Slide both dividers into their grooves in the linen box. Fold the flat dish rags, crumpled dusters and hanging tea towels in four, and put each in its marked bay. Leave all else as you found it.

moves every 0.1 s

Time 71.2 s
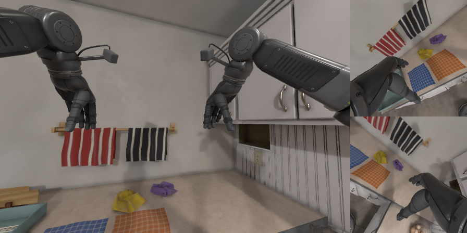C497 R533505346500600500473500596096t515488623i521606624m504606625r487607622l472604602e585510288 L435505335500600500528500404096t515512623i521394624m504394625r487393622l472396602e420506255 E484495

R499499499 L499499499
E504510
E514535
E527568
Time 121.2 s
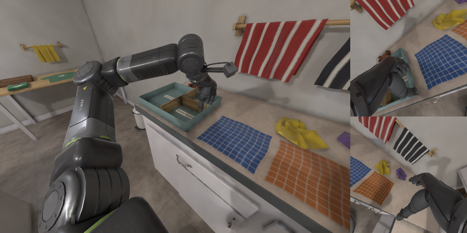C537 R617490257500600500571500571096t515488623i521606624m504606625r487607622l472604602e592496184 L530566353500600500436500423055t515488625i521419625m504418625r488417621l473416610e437535344 E545535

hold
E498500
E482503
E452509
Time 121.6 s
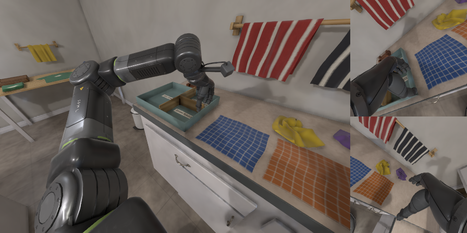C537 R616490261500600500568500573096t515488623i521606624m504606625r487607622l472604602e594496187 L526566354500600500439500421055t515488625i521419625m504418625r488417621l473416610e433535341 E543535

E418515
E394520
E387521
E399519
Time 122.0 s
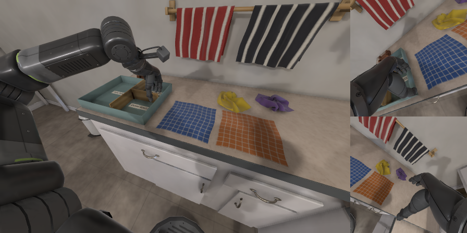C541 R597489300500600500538500593096t515488623i521606624m504606625r487607622l472604602e603494223 L480564355500600500471500404055t515488625i521419625m504418625r488417621l473416610e398534310 E522539

E430513
hold
hold
hold
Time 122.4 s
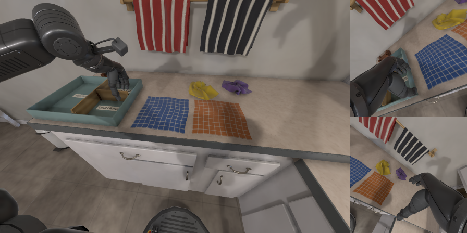C544 R577488321500600500514500599096t515488623i521606624m504606625r487607622l472604602e602493248 L450563346500600500494500400055t515488625i521419625m504418625r488417621l473416610e381533284 E508542

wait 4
R501499499
R503499498500501500500
R506498496501502501500
R509497493502503502500
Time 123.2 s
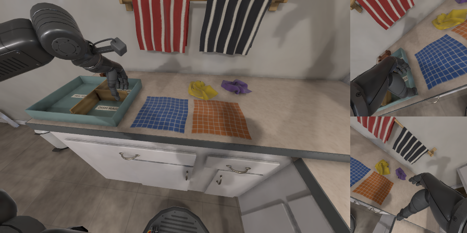C544 R578487321499600500515500599096t515488623i521606624m504606625r487607622l472604602e602493248 L450563346500600500495500400055t515488625i521419625m504418625r488417621l473416610e381533283 E508542

R512496490502504503500e506500486
R516495487503505503500e507499482
R519495485503506504500e509500479
R522495483504508505500e512503477
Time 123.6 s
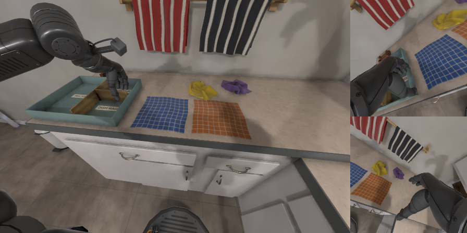C544 R584486316495600505523497597096t515488623i521606624m504606625r487607622l472604602e605493241 L450563346500600500495500400055t515488625i521419625m504418625r488417621l473416610e381533283 E508542

R524496481504509507500e513505474
R527497478505509508500e514507471
R529499477505509509500e515509469
R531501475505509511500e517512467
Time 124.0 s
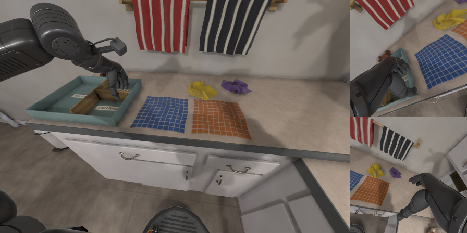C544 R594485308485598512535494593096t515488623i521606624m504606625r487607622l472604602e610496231 L450563346500600500495500400055t515488625i521419625m504418625r488417621l473416610e381533283 E508542

R531505474505510512500e517515466
R531508474505510514500e518519465
R531512474504509516500e519523466
R529515476504508518500e520527468
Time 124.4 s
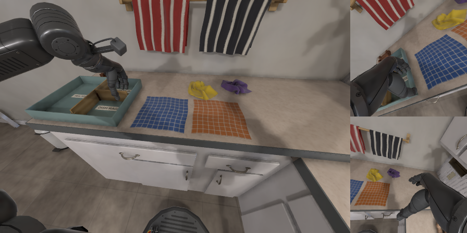C544 R605489299468592521548496588096t515488623i521606624m504606625r487607622l472604602e617503218 L450563346500600500495500400055t515488625i521419625m504418625r488417621l473416610e381533284 E508542

R526520478504507520500e520531470
R522523481504505521500e519535472
R518526485504504523500e519538477
R512528489503502524500e519542482
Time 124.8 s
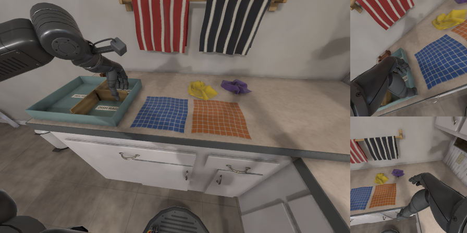C544 R612497292444577530553506584096t515488623i521606624m504606625r487607622l472604602e625516207 L450563346500600500495500400055t515488625i521419625m504418625r488417621l473416610e381533284 E508542

R505530494502500525500e519543488
R499531498501498525500e517544492
R493530503500496525500e516543499
R488530507498495523500e514541505
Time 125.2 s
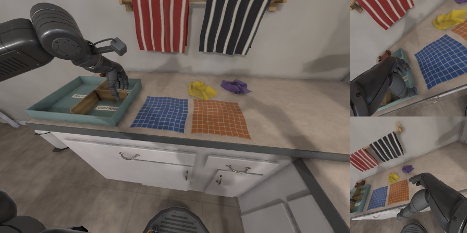C544 R611509291421554528546522586096t515488623i521606624m504606625r487607622l472604602e632534203 L450563346500600500495500400055t515488625i521419625m504418625r488417621l473416610e381533284 E508542

R483530512496495521500e512537510
R482532517494495518500e511536516
R482534523492496515500e510533523
R483539533491496511500e510531533
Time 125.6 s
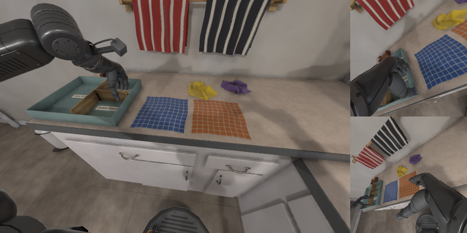C544 R604520298409536520534539586096t515488623i521606624m504606625r487607622l472604602e636548209 L450563346500600500495500400055t515488625i521419625m504418625r488417621l473416610e381533284 E508542

R482546544490495506500e508532544
R477551554491494500500e505530556 Le500498499
R470552560492492495500e500526564
R462549561494491491500e495518566
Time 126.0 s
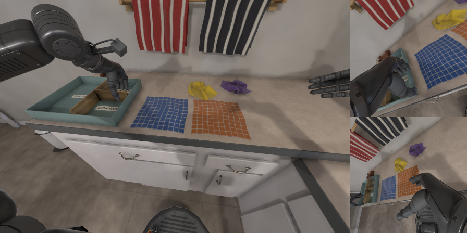C544 R594540318408537507526548584096t515488623i521606624m504606625r487607622l472604602e638560229 L450563346500600500495500400055t515488625i521419625m504418625r488417621l473416610e381533283 E508542

R456545558495491489500e489513567
R451542553496491486500e484509565
R446538548497490484500e479504564
R444535542499490482500e476498559
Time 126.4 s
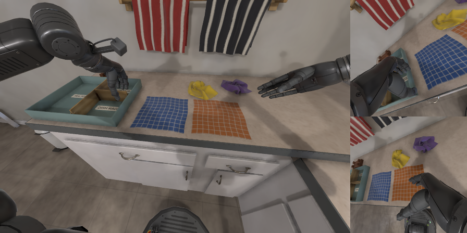C544 R576557337416554492523549584096t515488623i521606624m504606625r487607622l472604602e633563254 L450563346500600500495500400055t515488625i521419625m504418625r488417621l473416610e381532283 E508542

R442531537500490481500e472494556
R442527532502490479500e470491551
R444523527503490479500e467487548
R447520523505491479500e466486543
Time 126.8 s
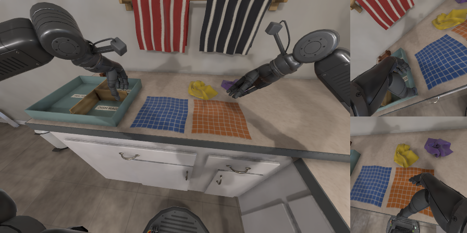C544 R555568349436575482523541588096t515488623i521606624m504606625r487607622l472604602e621560275 L450563346500600500495500400055t515488625i521419625m504418625r488417621l473416610e381532283 E508542

R450517519506491479500e465486538
R453515516507492479500e464485534
R457512513507492480500e465485530
R460510511508493481500e467484525
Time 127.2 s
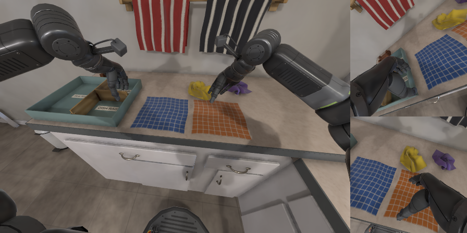C544 R538575356461591483522527594096t515488623i521606624m504606625r487607622l472604602e608554288 L450563346500600500495500400055t515488625i521419625m504418625r488417621l473416610e381532283 E508542

R465507509508493482500e467484522
R468503508508493483500e470484517
R472504506508494485500e471485515
R476503504507495486500
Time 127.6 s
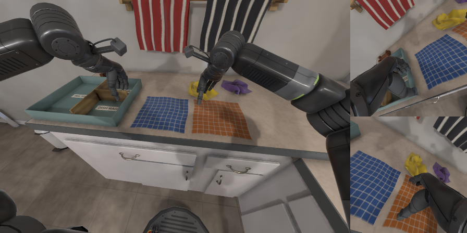C544 R526578359483598491518512598096t515488623i521606624m504606625r487607622l472604602e596548296 L450563346500600500495500400055t515488625i521419625m504418625r488417621l473416610e381532283 E508542

R480501503507495488500
R483500503506496490500
R486500502505497492500
R490499501504498494500
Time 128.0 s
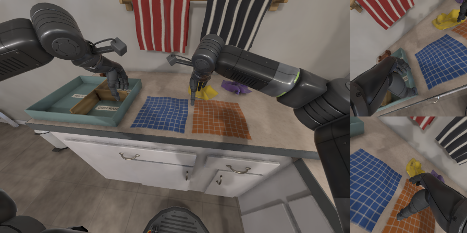C544 R520578361497600497514503599096t515488623i521606624m504606625r487607622l472604602e588545299 L450563346500600500495500400055t515488625i521419625m504418625r488417621l473416610e382532283 E508542

R493499500503498495500
hold
R499499499501499499500
hold
hold
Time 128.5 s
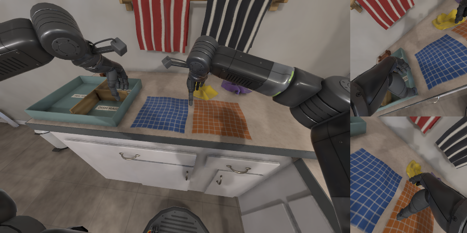C544 R519578361500600500512500599096t515488623i521606624m504606625r487607622l472604602e585544300 L450563346500600500495500400055t515488625i521419625m504418625r488417621l473416610e382532283 E508542

hold
hold
hold
R501498498
hold
R502498498
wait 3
R500499499t500503501i500498501m500499500r500499500l500499500 L502499502500501500500
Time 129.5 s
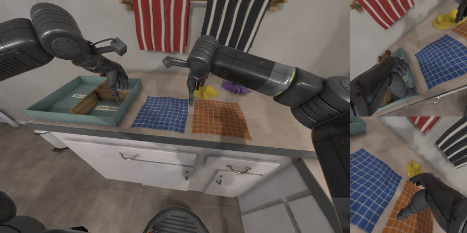C544 R519578361500600500512500599096t515488623i521606624m504606625r487607622l472604602e586544300 L450563346500600500495500400055t515488625i521419625m504418625r488417621l473416610e382532283 E508542

R499499499t500509502i500496501m500497500r500497500l500498501 L504499506500502500500
R498500500500499500500t500502500i500499500m500499500 L506501510500503500500
R498501501t500512503i500493502m500494501r500496500l500497502 L507503513500503500500
R498502501500498500500t500499500i500498500m500498500r500498500l500501500 L507506515500504500500
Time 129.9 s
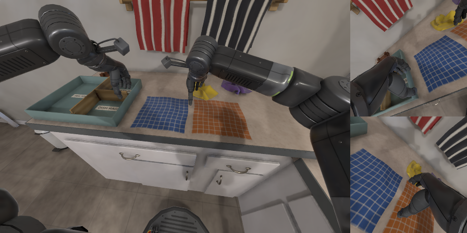C544 R518578362500600500511500599095t515494624i521602625m504604625r488603622l472602603e585544300 L452564350500600500492500400055t515488625i521419625m504418625r488417621l473416610e383532285 E508542

R498503501t500505501i500496501m500499500r500495500l500497502e499499500 L507508516501504500500
R497504500501499500500t500514501i500493501m500498500l500497502 L507511516501504500500
R497505500501499500500t500501499i500497500m500496500r500496500 L507513515501503500500
R497506500t500498499r500497500l500497502 L506515515500503500500
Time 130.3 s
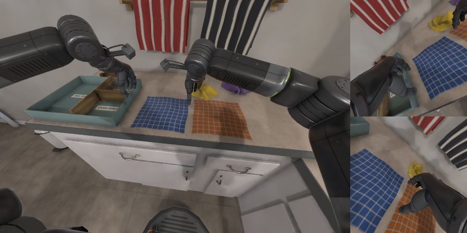C544 R517580362500600500510500600078t515505626i521594627m504600626r488598622l472599605e584544300 L454568356500600500486500401055t515488625i521419625m504418625r488417621l473416610e385533289 E508542

R498508501500499500500t500495498i500500499m500496500r500495500 L506516514500503500500
R497509501500499500500t500500499i500498499m500496500l501497501 L506518514500503500500
R497510501t500503500i500497500m500496500r500495500l500496502 L506520513
R497510501500499500500t500503500i500496500m500496500r500496500l500497501 L504522513501502500500
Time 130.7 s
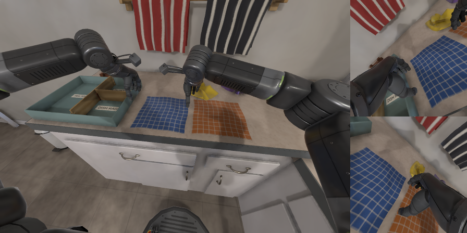C544 R515584363500600500508500600079t515501624i521593625m504595626r488593622l473593608e583546301 L456576362500600500483500401055t515488625i521419625m504418625r488417621l473416610e388536292 E508542

R497510501t500505500i500495500m500495500r500495500l500497501 L504522512
R497511501 L503523512
R497513501t500504500i500496500m500495500r500495500l500496501 L503523512500501500500
R498517501t500504500i500496500m500495500 L503526511e506506508
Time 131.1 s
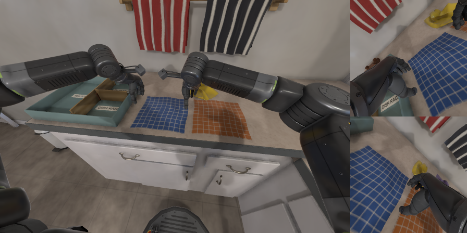C544 R514589364500600500508500600069t515506624i521588625m504590626r488588622l473590609e582549302 L457585367500600500481500402055t515488625i521419625m504418625r488417621l473416610e389539295 E508542

R498520501t500504500i500495500m500495500r500495500l500496500 L503528510
R498524501t500504500m500495500r500497500 L502531509
R498526501t500508500i500496500m500498500r500497500l500497500 L502532507
R498525500t500501500i500498500m500498500e498511501 L501529505
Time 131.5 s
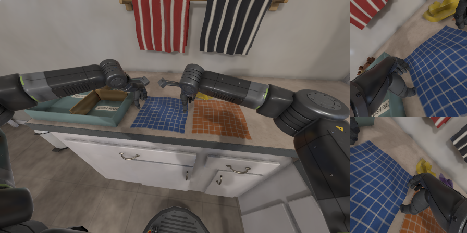C544 R513598365501600500508500600058t515511625i521583625m504584626r488583622l473585609e581554302 L457597371500600500481500402055t515488625i521419625m504418625r488417621l473416610e391543298 E508542

R499519500t500506500i500496500m500497500l500499500 L501522504
R499510499t500499500i500499500m500498500 L501511501
Ri500501500 L501504499
R501499499i500501500
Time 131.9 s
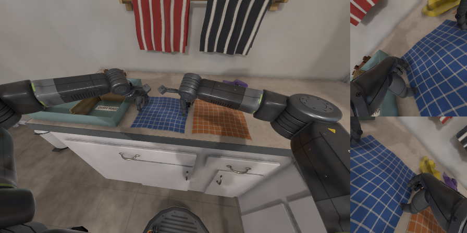C544 R512604365501600500508500600054t515513625i521581625m504582626r488583622l473584609e581556302 L458604372500600500481500402055t515488625i521419625m504418625r488417621l473416610e391545299 E508542

Ri500501500
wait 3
L501498499
hold
hold
R501500499 L501499498
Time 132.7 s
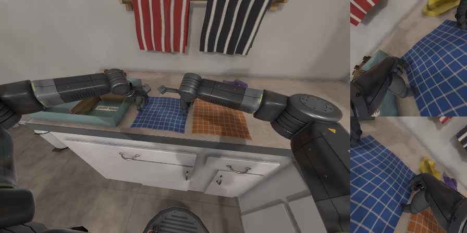C544 R512603365500600500508500600055t515512625i521582625m504582626r488583622l473584609e581556302 L457604373500600500481500402055t515488625i521419625m504418625r488417621l473416610e391545299 E508542

R501501499 L501500498
R501502499 L501502498
R501503499 L501503499
R501503498 L501503499
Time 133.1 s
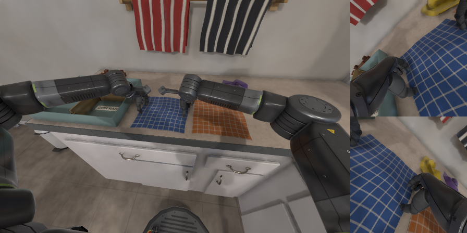C544 R512605365500600500508500600055t515512625i521582625m504582626r488583622l473584609e581557303 L458605372500600500481500402055t515488625i521419625m504418625r488417621l473416610e391546299 E508542

R501503498 L501503499
R500502499 L501502499
R500503499 L501502499
R500503499 L501502499
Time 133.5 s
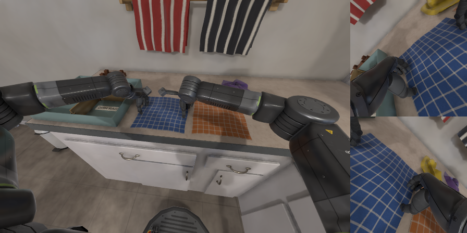C544 R512606365500600500508500600055t515512625i521582625m504582625r488583622l473584609e581558303 L458606372500600500481500402055t515489625i521419625m504419625r488417621l473416610e391547299 E508542

R501503498 L501503499
R501504498 L501504499
Rt500499500
Rt500503500i500498500m500499500r500495500l500496500 Lt501495500i500502500r500505500l500504500
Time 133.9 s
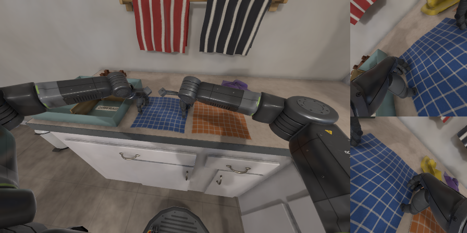C544 R512606366500600501508499600055t515513624i521582625m504582625r488583622l473584609e581558303 L458606373500600500481500402055t515489624i521419625m504419625r488417621l473416610e392547300 E508542

Rt501511499i500494500m500497500r500494500l500494500 L500503499t501487499i500506500m500503500r500506500l500506500
R501503499t501519497i500490499m500495499 Lt502479497i500510499m500505500
Rt502521497i500490499m500493499r500496500l500496500 Lt502478497i500511499m500506500r500504500l500503499
Rt501519496i500489498m500492499r500495500l500495500 Lt501482496i500511498m500508499r500505500l500505500
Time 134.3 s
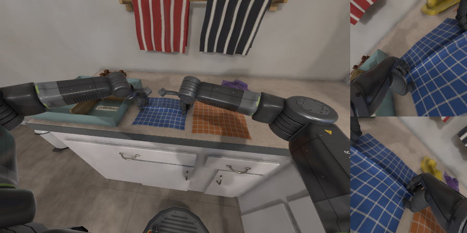C544 R512606366500600500508499600033t516528622i521573625m504578624r488577622l473578609e580558303 L458606373500600501481501402031t516471622i521427625m504423624r488423621l473422609e392547300 E508542

Rt500507499i500494499m500494500r500494500l500494500 Lt500494499i500507499r500507500l500507500
Rt499500500i500497500 Lt499500500i500504500m500504500l500505500
R502502497t499491502i500503501m500500501r500499500l500500501 Lt499509502i500498501m500499501r500501500l499500500
Rt499485503i500506501m500502501r500503500l500504500 Lt499515503i500494502m500497502r500496500l500496500
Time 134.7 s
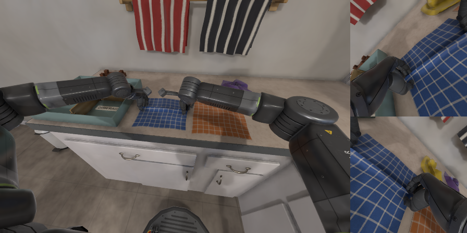C544 R512606365500600501507499600024t515531622i521569624m504572624r488571622l472574610e581558303 L458606373500600501481501402023t516469622i521432624m504428624r488429621l473427609e391547300 E508542

Rt499485503i500507501m500503501r500505500 Lt499515502i500493501m500496501r500495500l500495500
R501503499t500489502i500507501m500503501 Lt500510502i500492501m500496501
Rt500490501m500503501r500502500 Lt500507501i500493501m500496501
Rt500491501i500503500l500501500 Lt500505501i500495501
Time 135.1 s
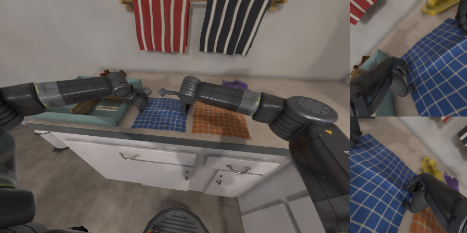C544 R512606366500600500508499600039t515521624i521575625m504575625r488576622l472577609e580558303 L458606373500600501481501402039t515479624i521425625m504425625r488425621l473423609e391547300 E508542

Rt500492501m500502501 Lt500505500i500496500
Rt500501500i500499500m500501500r500495500l500496500 Lt500499500i500501500m500499500r500504500l500504500
R502503498t501512499i500494500m500498500l500495500 Lt501491499i500504499m500501500r500505500l500505500
Rt502523495i500488498m500495499 Lt501483497i500509499m500503500r500505500
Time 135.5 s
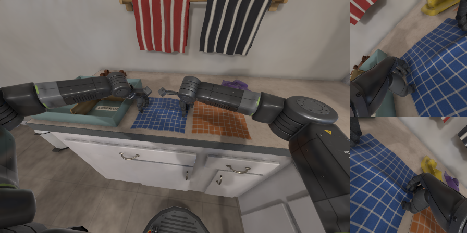C544 R512606366500600500508500600040t515520624i521575625m504575625r488572622l472574609e580558303 L458606373500600501481501402039t515479624i521426625m504425625r488428621l473426609e391547300 E508542

R502503499t503530492i500485497m500492499 Lt502476494i500513498m500506499
Rt503528490i499484496m500490498r500496500l500497500 Lt502473490i499515496m500508498r500502500l500502500
Rt499485504i500504502m500500502r499500500l500501500 Lt501484495i499511498m500507499r500504500l500504500
Rt498479507i500507503m500501502r500498500l500498500 L500502497t500498501i500504500r500505500l500505500
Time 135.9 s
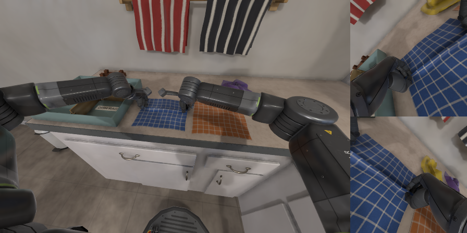C544 R512606365500600500507500600003t517546618i521562623m504566623r488569622l472571609e581558303 L458607373500600500481500402002t517453617i520439623m504434623r488431621l473429609e391547299 E508542

R501502498t498487505i500504502m500503502r500495500l500494500 Lt499508504i500500501m500500501r500505500l500505500
Rt500505500i500499500m500501501 Lt499509504m500500502r500505500l500505500
Rt500506499 L501503499t499508503i500498501r500504500l500504500
R502504499t500503500i500499500r500498500 Lt499516503i500492502m500496502r500495500l500495500
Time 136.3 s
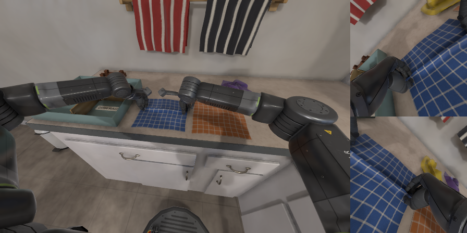C544 R512606366500600501508499600015t516536623i521564624m504567624r488564622l472566609e580558303 L458606373500600501481501402010t516462622i521439624m504436624r488438621l473436609e391547300 E508542

R501499499500500500500t500498500r500498500l500499500 L501499499500500500500t499513503i501490503
R501499499t500498501 Lt499511502i501489502m499494502
Rl500499500 Lt500507501i501491501m499495502
Lt500505501i500494501
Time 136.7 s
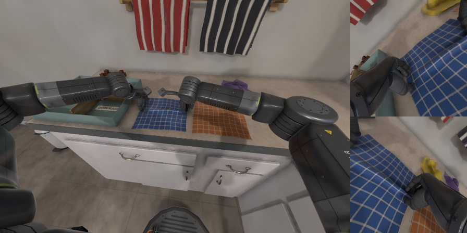C544 R512606366500600501508499600016t515535623i521565625m504567625r488562622l472565609e581558303 L458606373501600501481501402029t515474624i521429625m504431625r488431621l473429609e391547299 E508542

Rm500499500r500499500l500499500
Li500499501
Lt500504500r500499500
Rt500499500l500499500 L500499499i500499500
Rt500498500m500501500 L500495499500500501500i500499500m501498501
L501494499t500508500i500494499m501492500r500494500l499494500
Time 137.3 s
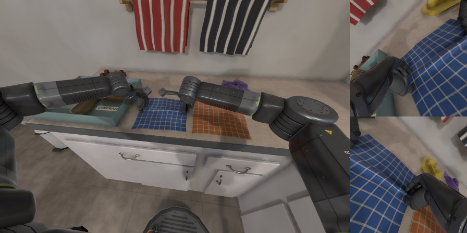C544 R512606365500600501508499600016t516535623i521565625m504566625r488562622l472564609e581558303 L458606373500600501481501402034t515478624i521428626m503430626r488431621l473429609e391547299 E508542

L502494498501500500500t500509500i500491499m501487500r500489500l499488500
L502497497t500513500i500487499m500486499r500486500l500484500
Rt500498501 L500498497t500515500i500485500m500485499r500484500l500485499
Lt500514500i500486500m500487499r500484500l501489498
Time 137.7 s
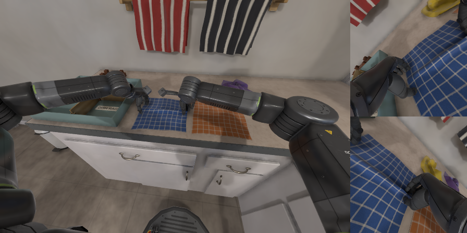C544 R512606365500600501508499600017t516534623i521564625m504567624r488562622l472563609e581558303 L458604372500600502481502402062t515491625i521415625m504414626r488416622l472412609e391546299 E508542

Rm500500501 L501499498r500489500l500493498
L501499497l500495498
Ri500501500
L501499497501500500500
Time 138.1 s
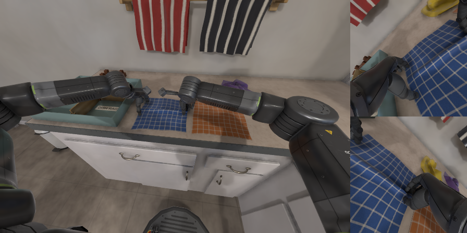C544 R512606365500600501508499600018t516533624i521565625m504566625r488562622l472563609e581558303 L458605372500600502481502402080t515501624i521406625m504405625r488405622l473405607e391547298 E508542

hold
L501499497
hold
L501500497
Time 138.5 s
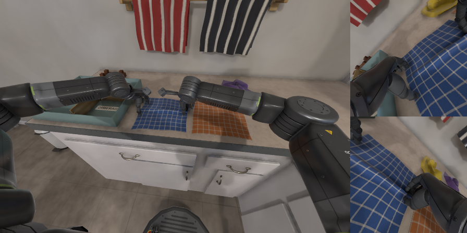C544 R512606365500600501508499600018t515533624i521565625m504566625r488562622l472563609e581558303 L458605371500600502481502402080t515501624i521406625m504405625r488405622l472404606e390547298 E508542

hold
L501500497
hold
L500499497501500500500
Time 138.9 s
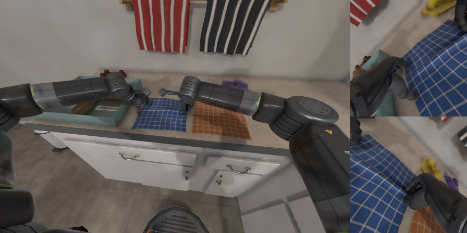C544 R512606365500600501508499600018t515533624i521565625m504566625r488562622l472563609e581558303 L458605371500600502481502402080t515501624i521406625m504405625r488405622l472404606e390547298 E508542

hold
L501499498
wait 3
Rt500501500i500499500
R501501499t500506499i500496500m500499500 L501501499
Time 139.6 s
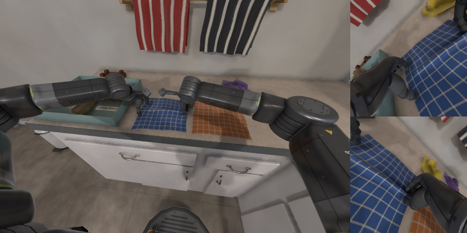C544 R512606365500600501508499600018t515533624i521565625m504566625r488562622l472563609e581558303 L458605370500600503481503402080t515501624i521406625m504405625r488405622l472404606e390547298 E508542

R501502499t501511497i500494499m500497499 L501502499
Rt501512496i500493498r500499500 L500503499
Rt500507498i500496499m500497500r500498500l500499500 L500503499
R500502499t500499500i500499500m500500501 Lt501500500
